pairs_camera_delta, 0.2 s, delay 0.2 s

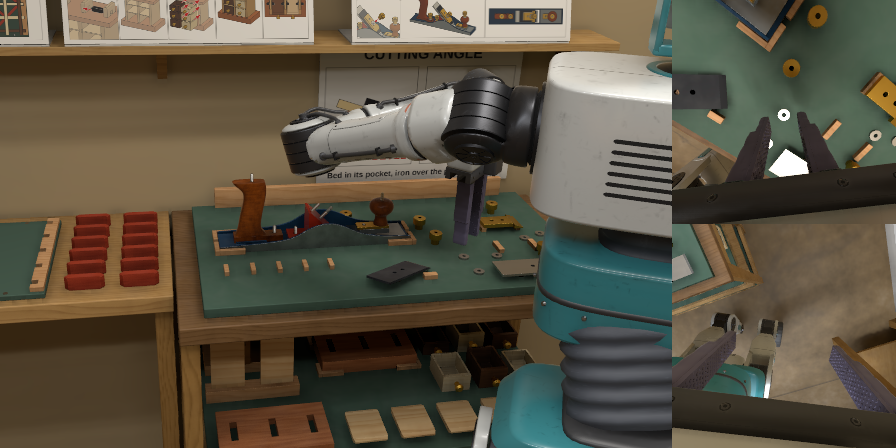R 667 -97 1173, -4 91 42, 96 15 -23, 128. L 231 15 1443, -4 90 43, 55 -33 76, 37. Base. Camera 682, 4 -91 -42

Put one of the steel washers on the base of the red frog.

L: position x=-1 y=+26 z=+12 grip=-9 | base forward=+0 left=+0 turn_left=+0.0
